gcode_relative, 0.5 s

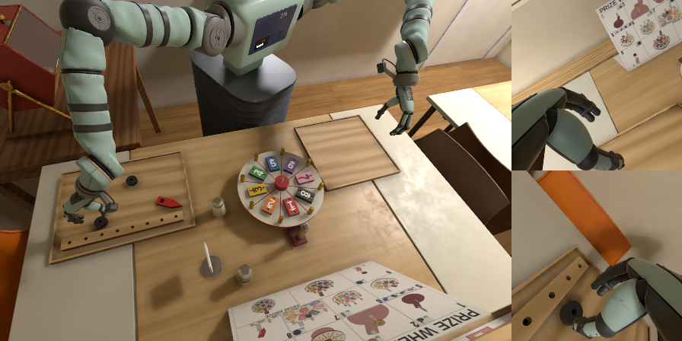R 226 -752 69, 0 0 -100, -41 -91 0, 43, tips 13 11 105, 18 67 105, 4 67 105. L 596 42 192, -9 -28 -96, -94 33 -1, 57, tips 13 -4 104, 18 -74 105, 4 -74 105. Base. Camera 684 -635 706, -37 42 -83, 68 73 7

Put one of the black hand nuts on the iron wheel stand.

T1 G91 G1 X0.8 Y1.7 Z-41.2 A0.2 B-0.4 C4.9 S42.9
T2 G91 G1 X0.0 Y0.0 Z0.0 A0.0 B0.0 C0.0 S57.9
